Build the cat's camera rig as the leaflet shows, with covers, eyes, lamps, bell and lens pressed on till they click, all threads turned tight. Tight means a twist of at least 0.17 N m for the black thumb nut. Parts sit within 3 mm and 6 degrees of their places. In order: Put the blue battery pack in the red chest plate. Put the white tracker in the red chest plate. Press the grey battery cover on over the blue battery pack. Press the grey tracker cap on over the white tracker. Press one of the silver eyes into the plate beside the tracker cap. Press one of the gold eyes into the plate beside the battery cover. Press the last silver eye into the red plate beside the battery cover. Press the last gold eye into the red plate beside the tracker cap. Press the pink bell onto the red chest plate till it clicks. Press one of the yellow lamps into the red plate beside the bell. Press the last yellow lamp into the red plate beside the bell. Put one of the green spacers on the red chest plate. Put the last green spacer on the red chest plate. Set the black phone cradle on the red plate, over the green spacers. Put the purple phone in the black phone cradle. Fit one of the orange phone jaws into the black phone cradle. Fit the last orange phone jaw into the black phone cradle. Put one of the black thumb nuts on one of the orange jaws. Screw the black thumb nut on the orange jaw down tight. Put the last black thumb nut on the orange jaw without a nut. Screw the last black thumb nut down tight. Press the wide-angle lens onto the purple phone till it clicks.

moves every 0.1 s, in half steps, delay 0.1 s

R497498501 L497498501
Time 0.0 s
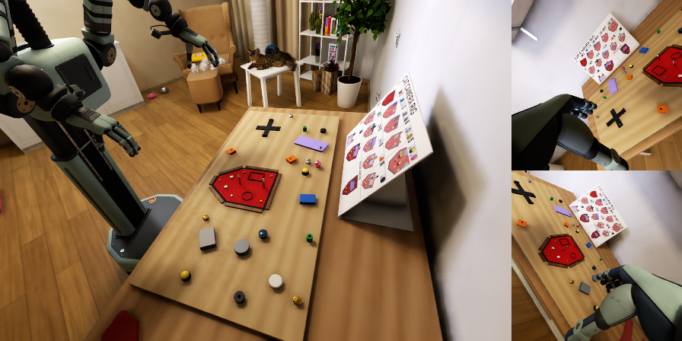C541 R406577371500600501599500485080t513490603i518589604m503590605r489590602e351488417 L445563472500600499401500514081t513510603i518411604m503411605r489410602e367488515

B502499499
B509496497
B518492493
B526487490
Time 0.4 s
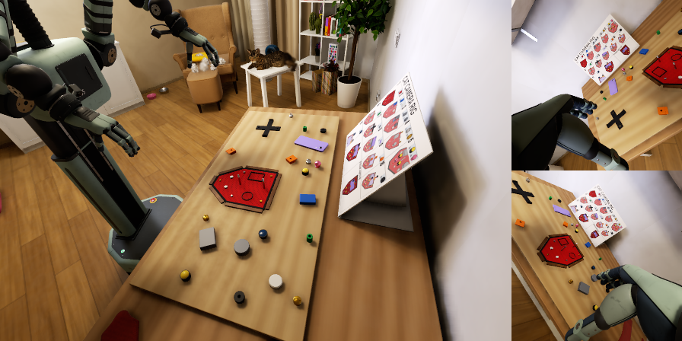C541 R406576370500600500599500485080t513490603i518589604m503590605r489590602e353488416 L446562470501600499401501514081t513510603i518411604m503411605r489410602e368488514

B533483487
L502502494 B540480485
B545478482
B548476481
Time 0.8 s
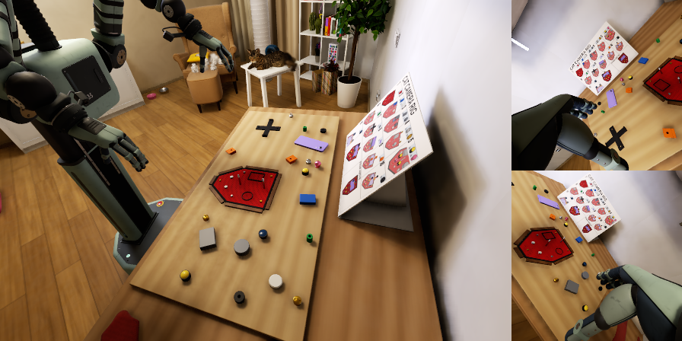C541 R418577355500600500598500481080t513490603i518589604m503590605r489590602e364488405 L461563454500600499402500518081t513510603i518411604m503411605r489410602e383488503

B551475480
B552475480
B551475480
B549475480
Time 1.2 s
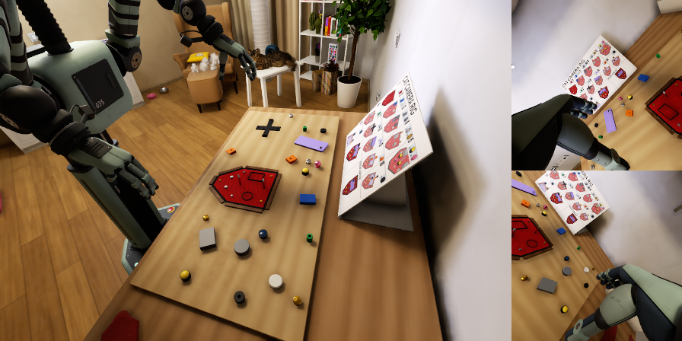C541 R431577334500600501597500475080t513490603i518589604m503590605r489590602e380488388 L481563430500600499403500525081t513510603i518411604m503411605r489410602e405488484

B546477481
B542480484
B536483486
B529486489
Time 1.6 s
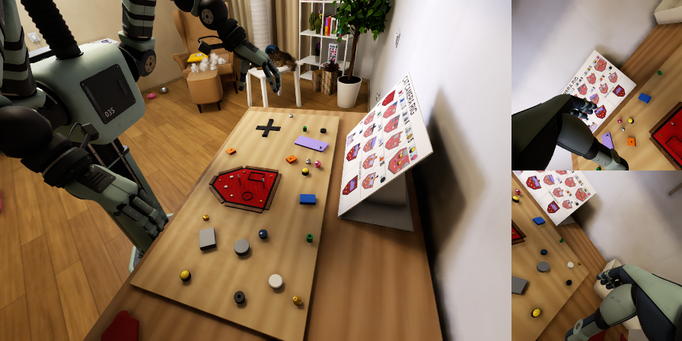C541 R441577314500600501595500469080t513490603i518589604m503590605r489590602e394488371 L496563407500600500405500530081t513510603i518411604m503411605r489410602e424488465

B520490492
B512494495
hold
hold
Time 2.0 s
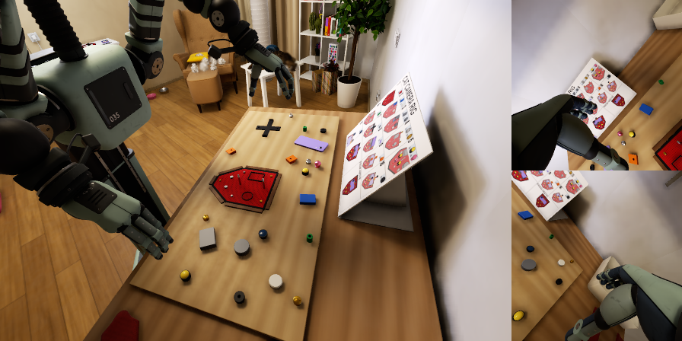C541 R445577306500600501594500467080t513490603i518589604m503590605r489590602e400487362 L502563398500600500405500532081t513510603i518411604m503411605r489410602e433488456

hold
hold
hold
hold
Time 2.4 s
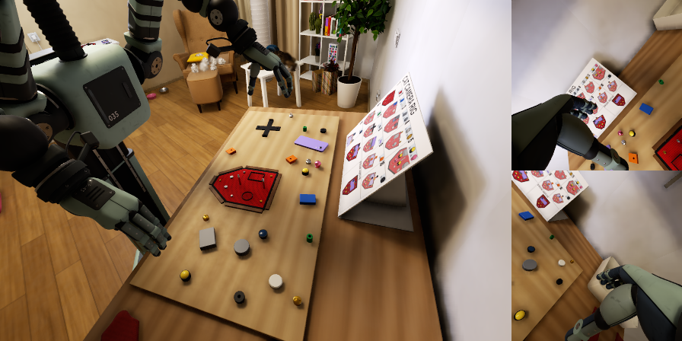C541 R445577307500600500594500467080t513490603i518589604m503590605r489590602e400488362 L502563399500600499405500532081t513510603i518411604m503411605r489410602e433488456

hold
hold
hold
hold
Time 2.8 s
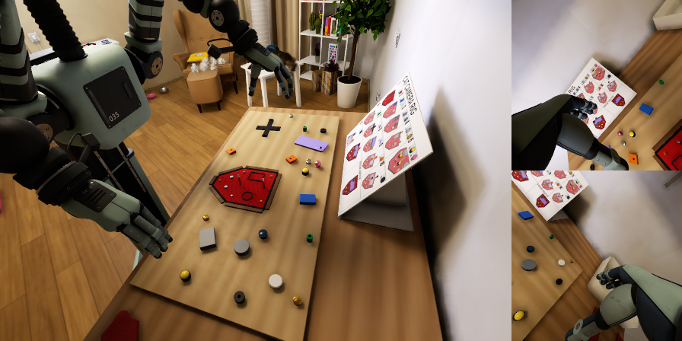C541 R445577307500600501594500467080t513490603i518589604m503590605r489590602e400488362 L502563399500600500405500532081t513510603i518411604m503411605r489410602e433488456

R499502502 L499502502
R500512500e503514499 L499512502e503514497
R497526501e503528499 L499526502e503530499
R497538501e503540499 L497538501e503540497
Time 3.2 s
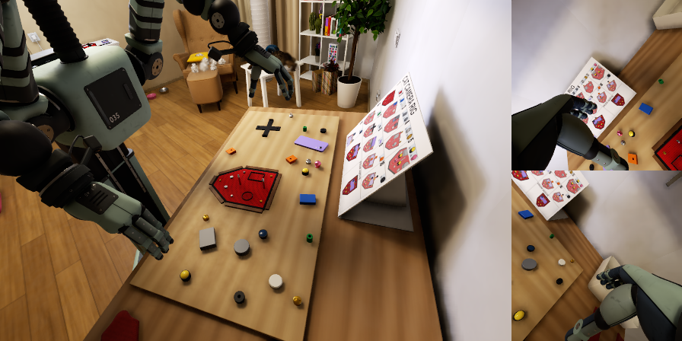C541 R445579307500600500594500467080t513490603i518589604m503590605r489590602e400489362 L502565399500600500405500532081t513510603i518411604m503411605r489410602e433489456

R499548502e506544496 L497548501e506544496
R499548502e506544496 L497548501e506544496
R497542503e503542497 L499542502e505544498
R497538503e503542499 L497538501e503542499
